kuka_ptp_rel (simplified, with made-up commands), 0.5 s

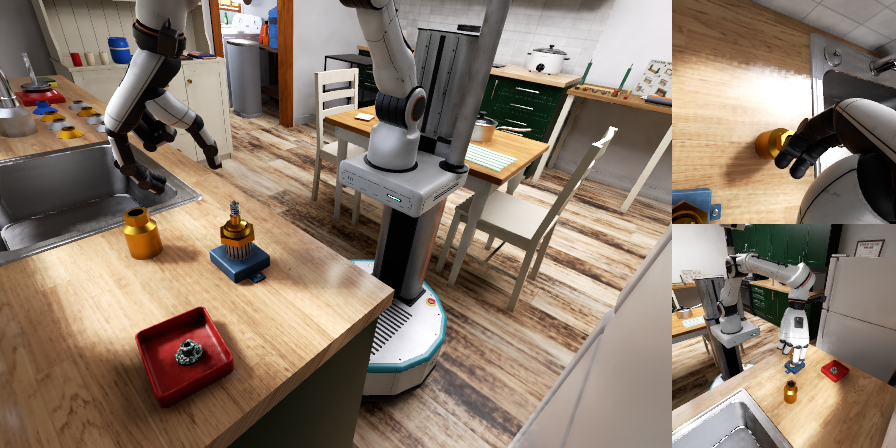R joints -1 33 65 -43 90 11, 706 -21 181, -40 9 -91, 73 -57 -37, 84, tips 21 13 177, 33 118 178, 9 118 178, -14 57 94, -30 55 84. Torso joints 534. Base. Camera 946 528 449, -65 -53 -55, -67 74 7

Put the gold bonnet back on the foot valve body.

PTP_REL {A1 8.13, A2 11.88, A3 -18.58, A4 17.29, A5 5.30, A6 -51.78}
GRIP(83.2)
SET_thumb({thumb_x 0.0, thumb_y 1.1, thumb_z 0.0})
